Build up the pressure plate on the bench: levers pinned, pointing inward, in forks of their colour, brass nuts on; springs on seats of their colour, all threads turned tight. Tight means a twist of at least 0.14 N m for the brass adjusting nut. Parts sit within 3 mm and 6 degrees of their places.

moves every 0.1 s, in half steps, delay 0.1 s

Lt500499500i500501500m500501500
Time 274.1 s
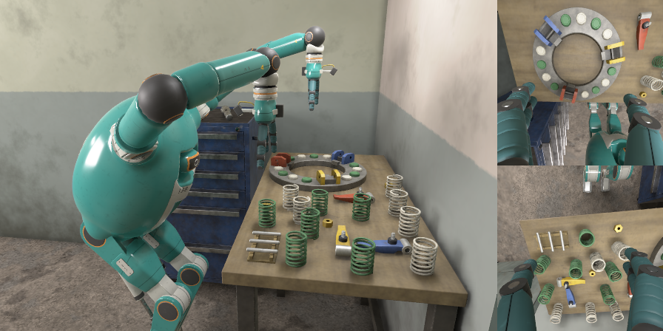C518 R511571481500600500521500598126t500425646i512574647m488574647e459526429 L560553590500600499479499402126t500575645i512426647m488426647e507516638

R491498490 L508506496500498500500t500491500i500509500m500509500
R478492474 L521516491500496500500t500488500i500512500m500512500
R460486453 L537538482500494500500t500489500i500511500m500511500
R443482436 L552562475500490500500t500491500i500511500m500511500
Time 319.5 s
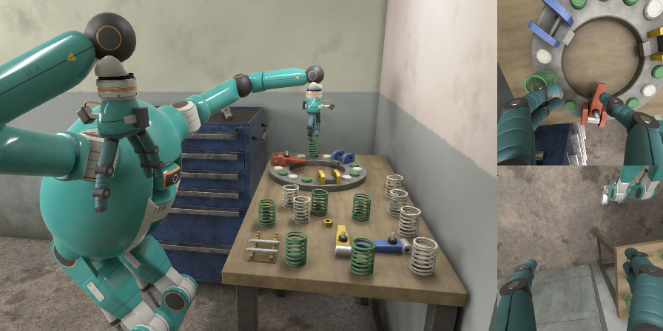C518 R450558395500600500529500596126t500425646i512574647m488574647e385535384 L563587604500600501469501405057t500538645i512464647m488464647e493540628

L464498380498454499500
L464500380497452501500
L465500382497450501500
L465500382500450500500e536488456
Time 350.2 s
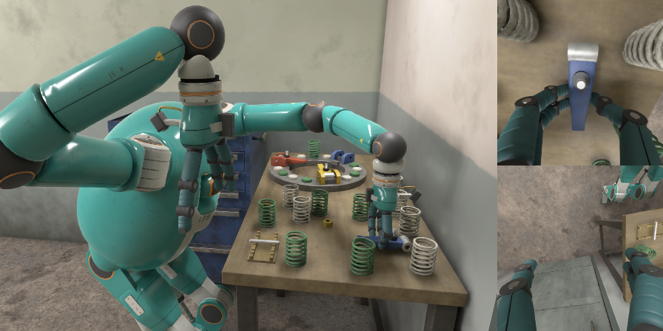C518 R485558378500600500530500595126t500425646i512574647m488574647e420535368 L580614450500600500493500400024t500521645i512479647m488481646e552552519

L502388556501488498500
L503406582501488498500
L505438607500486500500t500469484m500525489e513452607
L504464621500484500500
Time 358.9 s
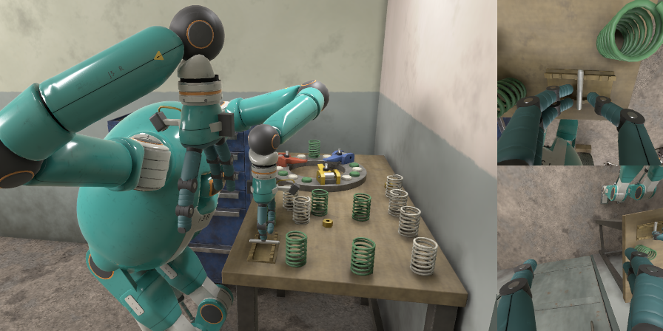C518 R484558378500600500530500595126t500425646i512574647m488574647e420535368 L510612453501600500482500402019t500518645i512482646m488482646e547538516

L499514502t500483493i500513495m500514495
L500514500t500498500i500501500m500502500
L500514500t500494498i500506499m500506498
L500514500t500511505i500494503m500492503
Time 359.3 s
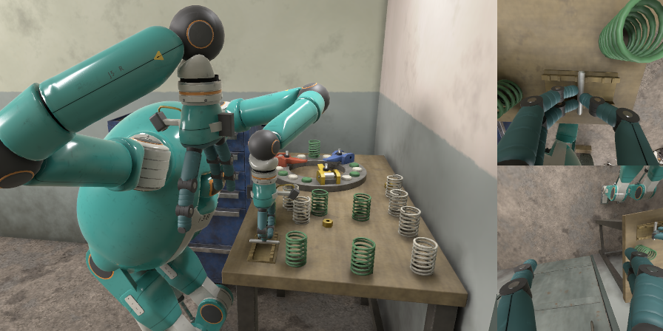C518 R484558378500600500530500595126t500425646i512574647m488574647e420535368 L509615453500600500482500402000t500506641i512490643m488492643e548540515

Lt500510504
L500506500t500511505i500494503m500492503
Lt500505502i500497501m500496501
Lt500501500m500499500
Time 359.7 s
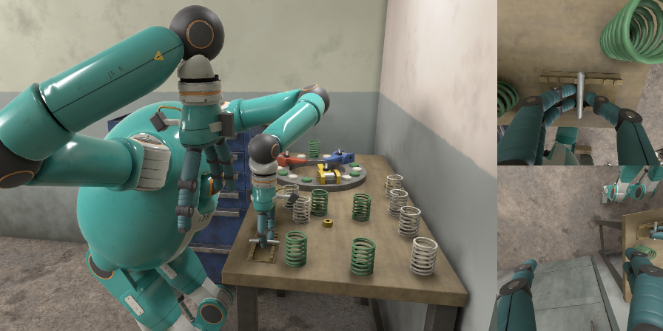C518 R484558378500600500530500595126t500425646i512574647m488574647e420535368 L509617453501600500482500402016t500518646i512485646m488484646e548541515

Lt500493499i500504500m500505500
Li500505500
Li500505500m500505500
Lt500496499i500503499m500503499
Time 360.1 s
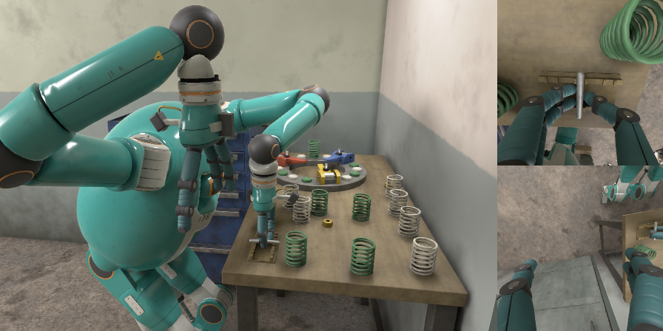C518 R484558378500600500530500595126t500425646i512574647m488574647e420535368 L509617453501600500482500402009t500513646i512487647m488487647e548541515

Lt500488494i500509496m500509496
Lt500480490i500515493m500515493
L500496500t500480490i500515493m500515493
L501478503499502502500t500480489i500517492m500517492
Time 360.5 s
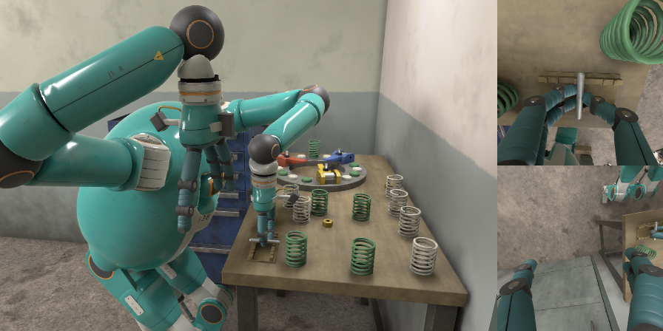C518 R484558378500600500530500595126t500425646i512574647m488574647e420535368 L510617453501600500482500402005t500511644i512489646m488489646e548541515

L505454508500504500500t500479489i500518492m500518492
L519428524500506500500t500480489
L532414544500510500500
L549426568500512500500
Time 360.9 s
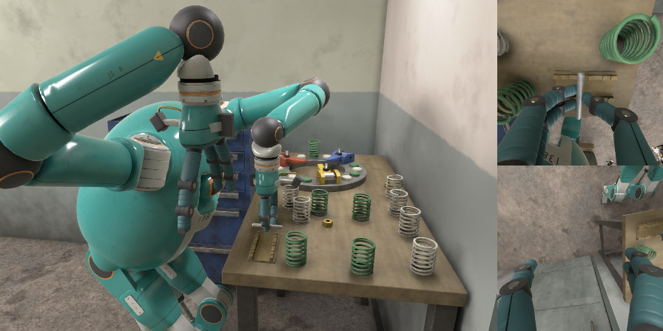C518 R484558378500600500530500595126t500425646i512574647m488574647e420535368 L512605457500600499479499402004t500510644i512489646m488489646e548537520

L561446587500514500500e522478607
L570468599502514501500e520490618
L573484602503514499500e514504621
L573494602501514498500e506512622
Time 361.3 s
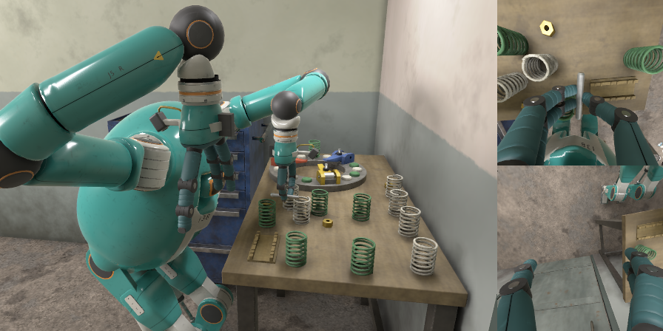C518 R484558378500600500530500595126t500425646i512574647m488574647e419535368 L526595476500600499469499405004t500510644i512489646m488489646e553532542

L573498602500516500500e496516625
L572498604502516501500e485514625
L572498604503516499500e475514617
L573498602501516498500e467516611
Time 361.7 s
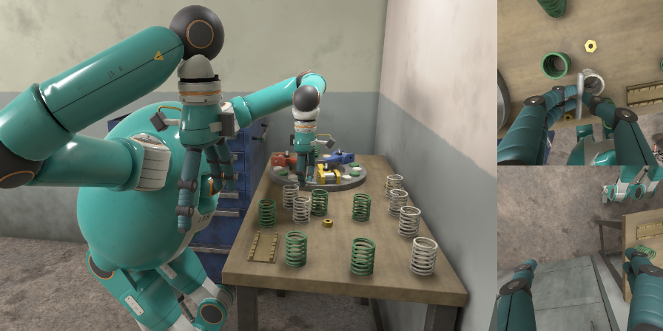C518 R484558379500600500530500595126t500425646i512574647m488574647e420535368 L541594499500600499458499409004t500510644i512489646m488489646e552535570

L573498602501516498500e459514602
L573496602501516498500e455514590
L573496602500516500500e452512582
L573498602500516500500e450506571
